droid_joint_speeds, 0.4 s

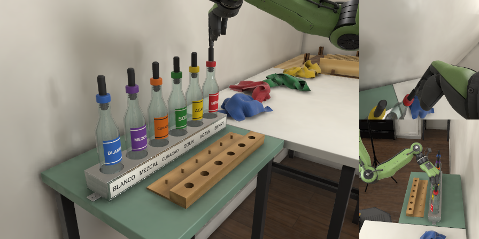R joints 15 45 104 -96 69, 502 -508 1098, 16 -18 -97, 32 -92 22, 0, tips 21 44 81, 18 47 124, 6 43 75, -10 41 67. Torso joints 844. Base. Camera 330 396 1237, 27 -88 -38, -96 -29 -1

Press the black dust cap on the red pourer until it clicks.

[-0.06, -0.02, -0.08, 0.14, -0.01, 1.00, 0.000, 0.000, 0.000, -0.002, 0.005, 0.001, 0.000, 0.000, 0.000, 0.000, 0.000, 0.000, -0.001, 0.000, 0.000, 0.000]
